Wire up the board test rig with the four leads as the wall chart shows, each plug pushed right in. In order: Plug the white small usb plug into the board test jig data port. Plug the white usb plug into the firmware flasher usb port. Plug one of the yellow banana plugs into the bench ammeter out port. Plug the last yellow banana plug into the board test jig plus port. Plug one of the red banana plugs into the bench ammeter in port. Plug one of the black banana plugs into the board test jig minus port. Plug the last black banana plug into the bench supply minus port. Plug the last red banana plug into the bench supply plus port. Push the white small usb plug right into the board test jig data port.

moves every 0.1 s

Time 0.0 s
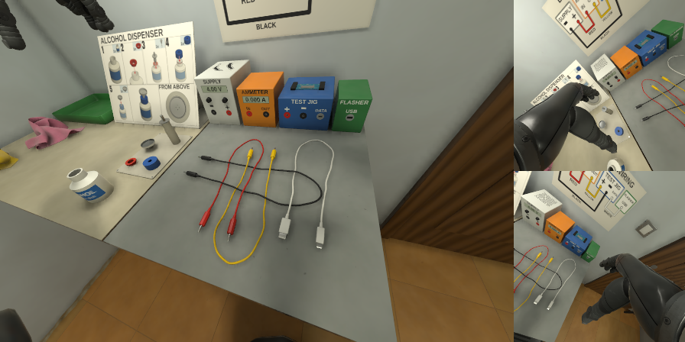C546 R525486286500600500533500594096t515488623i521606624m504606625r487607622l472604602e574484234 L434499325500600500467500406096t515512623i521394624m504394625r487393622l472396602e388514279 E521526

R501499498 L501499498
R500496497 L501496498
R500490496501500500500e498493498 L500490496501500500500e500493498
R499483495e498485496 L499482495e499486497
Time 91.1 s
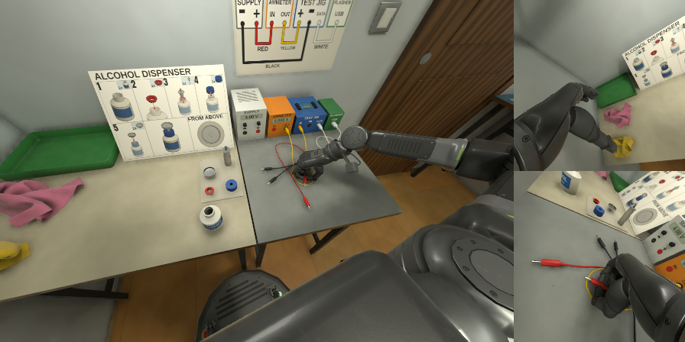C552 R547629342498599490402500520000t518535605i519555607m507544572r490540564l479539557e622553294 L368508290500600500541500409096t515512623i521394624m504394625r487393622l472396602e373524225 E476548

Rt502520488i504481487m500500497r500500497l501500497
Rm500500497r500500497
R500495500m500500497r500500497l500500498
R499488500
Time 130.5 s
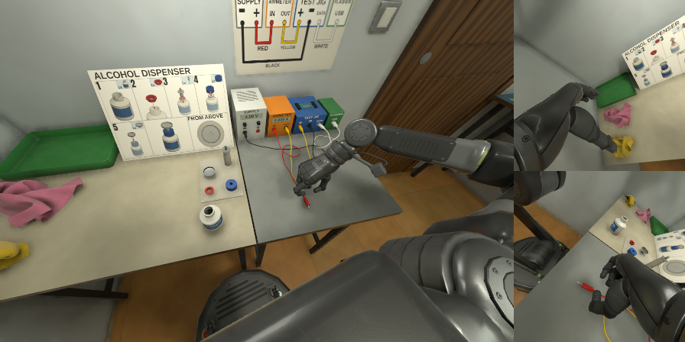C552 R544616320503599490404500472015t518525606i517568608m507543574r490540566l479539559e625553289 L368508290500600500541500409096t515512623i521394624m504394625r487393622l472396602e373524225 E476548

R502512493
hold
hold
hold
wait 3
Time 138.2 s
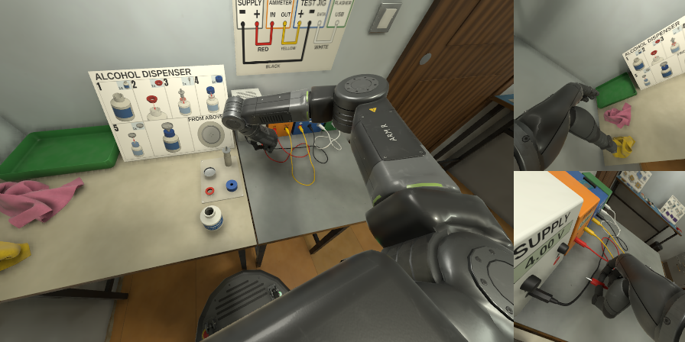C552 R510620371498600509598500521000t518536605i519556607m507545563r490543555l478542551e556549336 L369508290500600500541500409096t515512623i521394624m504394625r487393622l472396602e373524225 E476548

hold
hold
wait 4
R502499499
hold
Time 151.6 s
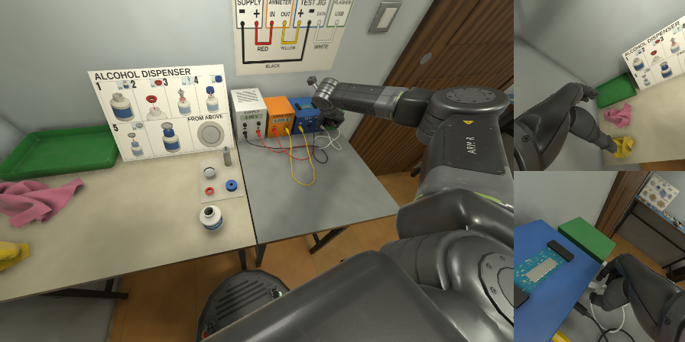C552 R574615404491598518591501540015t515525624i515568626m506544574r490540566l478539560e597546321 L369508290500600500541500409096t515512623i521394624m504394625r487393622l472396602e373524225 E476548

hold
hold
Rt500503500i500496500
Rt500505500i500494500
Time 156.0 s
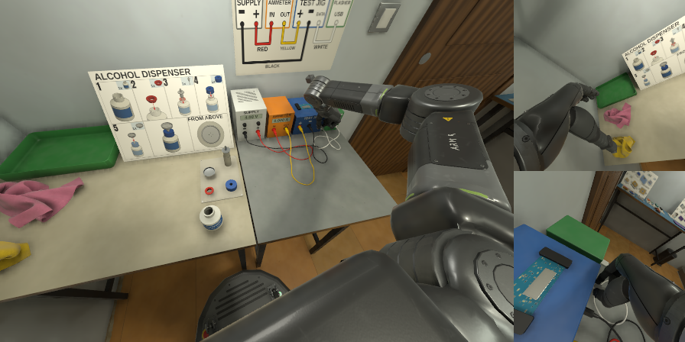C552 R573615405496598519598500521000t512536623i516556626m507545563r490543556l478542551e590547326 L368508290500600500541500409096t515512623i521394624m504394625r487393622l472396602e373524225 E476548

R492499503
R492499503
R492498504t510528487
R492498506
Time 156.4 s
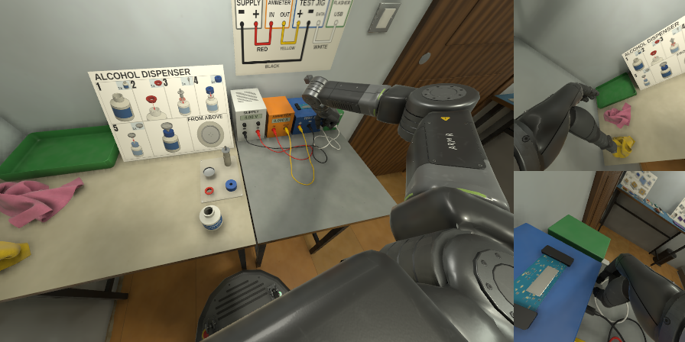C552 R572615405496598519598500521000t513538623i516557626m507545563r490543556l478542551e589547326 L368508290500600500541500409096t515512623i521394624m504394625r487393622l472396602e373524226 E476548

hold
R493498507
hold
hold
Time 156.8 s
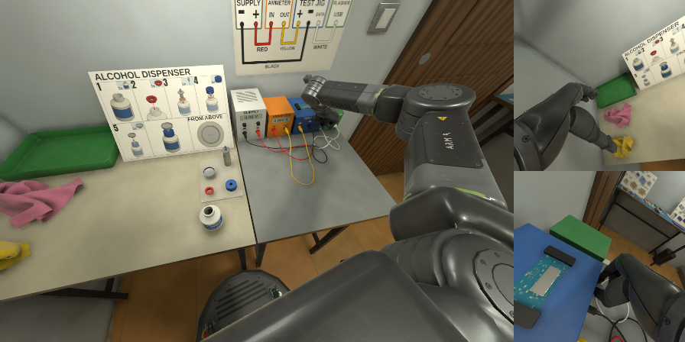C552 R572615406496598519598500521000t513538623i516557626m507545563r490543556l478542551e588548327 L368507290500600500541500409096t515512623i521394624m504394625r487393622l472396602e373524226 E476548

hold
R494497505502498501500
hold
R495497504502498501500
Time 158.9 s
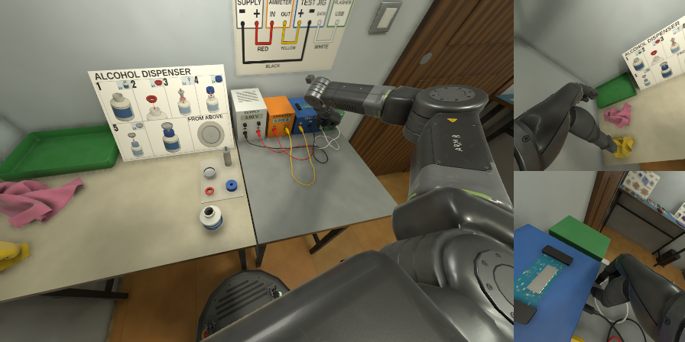C552 R573615404495598521597500523000t517536624i516556626m507545563r490543556l478542551e592547324 L369508290500600500541500409096t515512623i521394624m504394625r487393622l472396602e373524225 E476548

hold
hold
Rt505530485
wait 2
R501498499t502516494i503483493
Rt501500500i500501500
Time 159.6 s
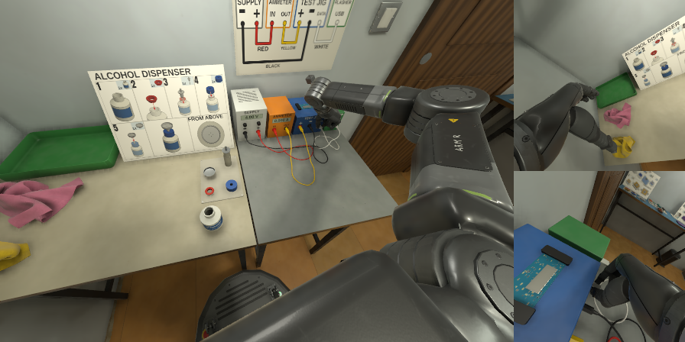C552 R573615404495598521597500523000t517535624i516556626m507545563r490543556l478542551e593547324 L369508290500600500541500409096t515512623i521394624m504394625r487393622l472396602e373524225 E476548

Rt500499500
R500499499t501499500i500502500
Rt501499500i500502500
Rt500499500i499503500
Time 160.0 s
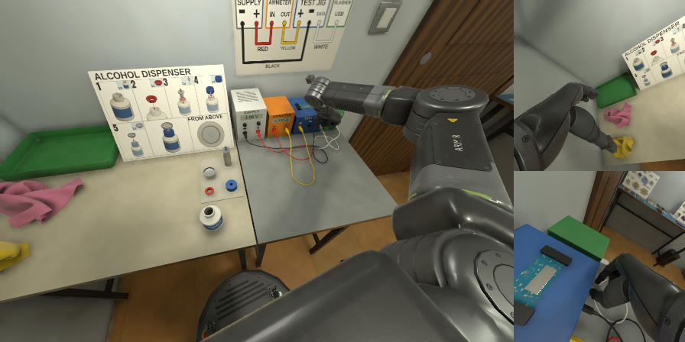C552 R573615404495598521597500523005t518532624i516559626m507545563r490543556l478542551e592547324 L369508290500600500541500409096t515512623i521394624m504394625r487393622l472396602e373524225 E476548

Rt499492500i499509500m500498503r500499504l501498502
Rt498493500m500499503l501498503
Rt498496500m499499507r500498507l500498506
Rm499500505
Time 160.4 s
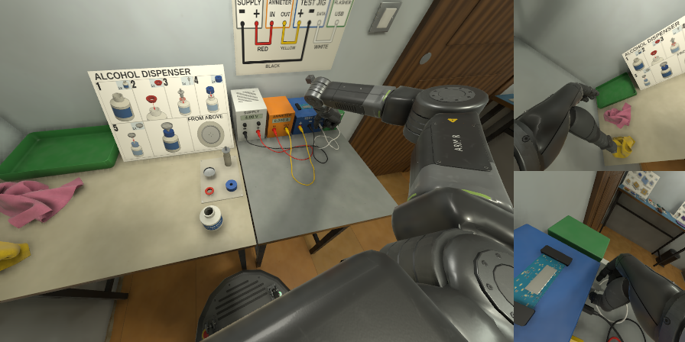C552 R573615404495598521597500523014t516526624i515567626m506543569r490541562l478539556e592547324 L369508290500600500541500409096t515512623i521394624m504394625r487393622l472396602e373524225 E476548

Rt499501500m500500503r500501503l501499503
Rt499500500m500500502r500500502l501500502
R500498499m500500502r500500502
R500496499i500500499m500500502l500500502e499494500
R501488496m500500502r500499501e504493497
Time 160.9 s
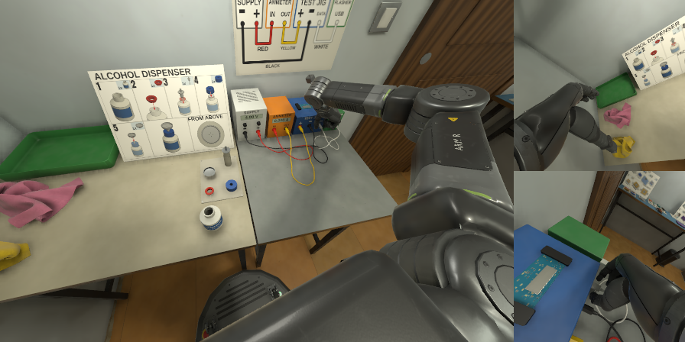C552 R573614404495598521597500523014t515526624i515567625m506543572r490541565l479539559e592547324 L369508290500600500541500409096t515512623i521394624m504394625r487393622l472396602e373524225 E476548

R503478492500499500500m500500502e510491493
R507470483500495500500m500500502e523491484
R510465476500490500500e533490475
R512468472500483500500e540495468
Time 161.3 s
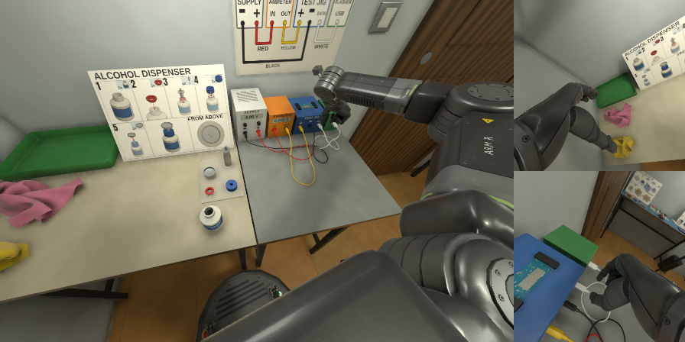C552 R576603397493598520595500532014t515526624i515568625m506543574r490540566l479539560e600543319 L369508290500600500541500409096t515512623i521394624m504394625r487393622l472396602e373524225 E476548

R512472472500477500500e541502463
R513475471500473500500e542508457
R514474470500472500500t500496500i500504500
R515473467500473500500t500492500i500508500
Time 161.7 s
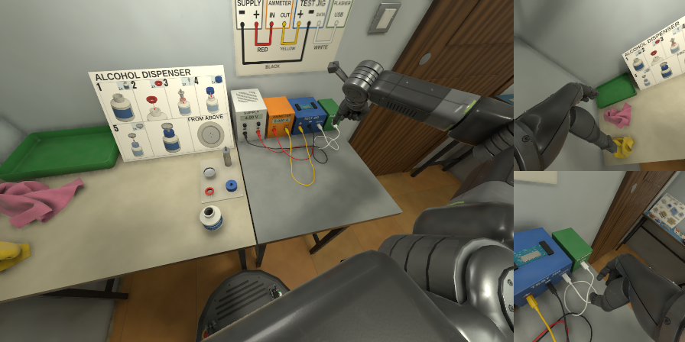C552 R580593386487598517578500563018t515524624i515570625m506543574r490540566l479539560e616546303 L368508290500600500541500409096t515512623i521394624m504394625r487393622l472396602e373524225 E476548

R516473465500474500500
R516473464500475500500
R516475465499478500500e518524458
R512479472499485500500e512522469
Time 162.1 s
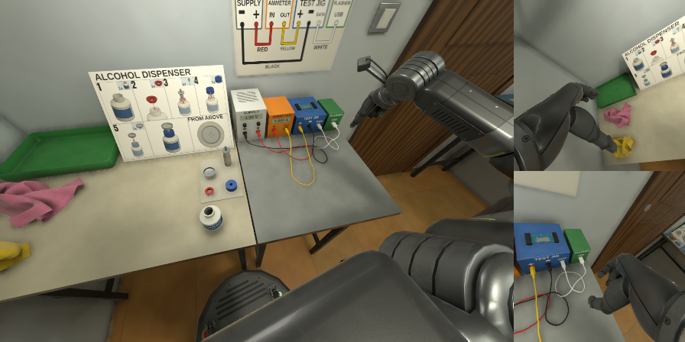C552 R586583373482598512555500584026t515518624i515576625m506543574r490540566l479539560e626553285 L368508290500600500541500409096t515512623i521394624m504394625r487393622l472396602e373524225 E476548

R508486480e507514481
R504492490500498500500
hold
hold
hold
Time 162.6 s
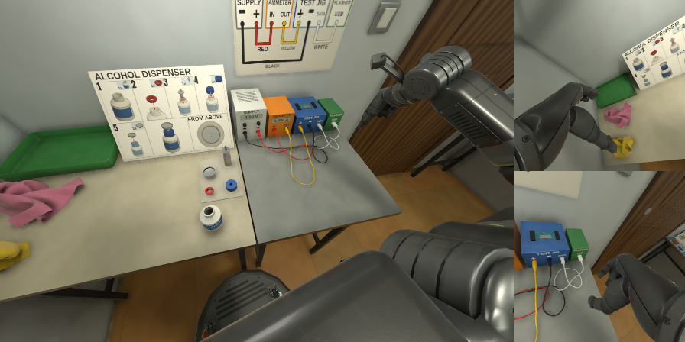C552 R588580369482598511551500586026t515518624i515576625m506543574r490540566l479539560e628557280 L369508290500600500541500409096t515512623i521394624m504394625r487393622l472396602e373524225 E476548

hold
hold
R499500500
hold
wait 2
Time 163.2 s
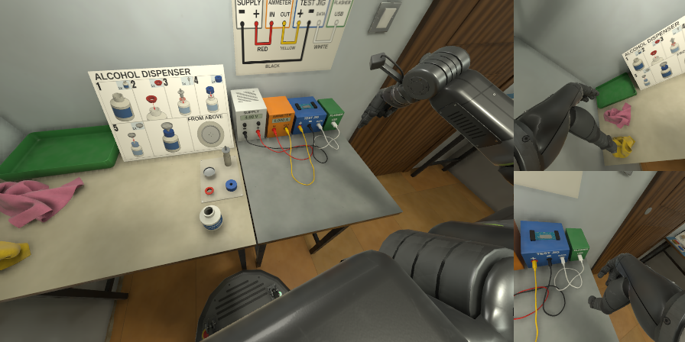C552 R588581369482598511552500586026t515518624i515576625m506543574r490540566l479539560e628557280 L368508290500600500541500409096t515512623i521394624m504394625r487393622l472396602e373524225 E476548

hold
hold
hold
hold
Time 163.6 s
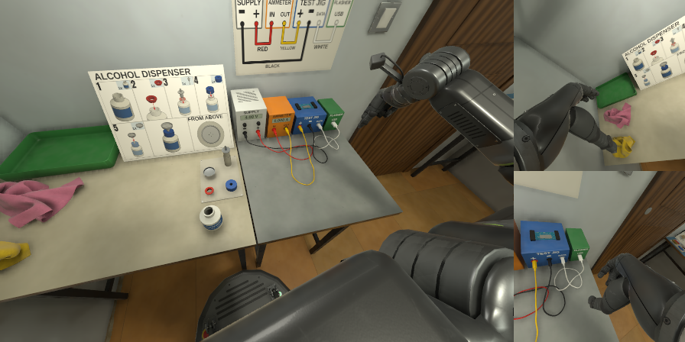C552 R588581369482598511552500586026t515518624i515576625m506543574r490540566l479539560e628557280 L368508290500600500541500409096t515512623i521394624m504394625r487393622l472396602e373524225 E476548

hold
hold
hold
hold
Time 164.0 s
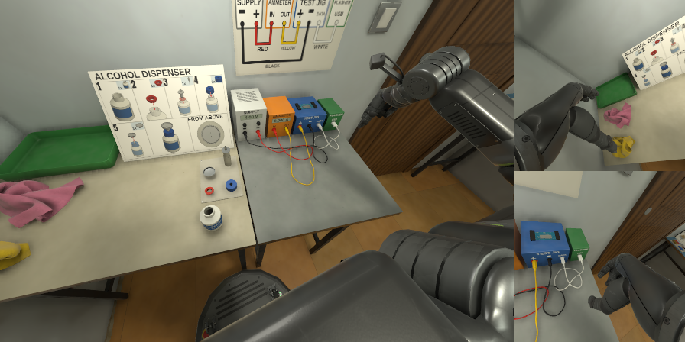C552 R588581369482598511552500586026t515518624i515576625m506543574r490540566l479539560e628557280 L368508290500600500541500409096t515512623i521394624m504394625r487393622l472396602e373524225 E476548

done
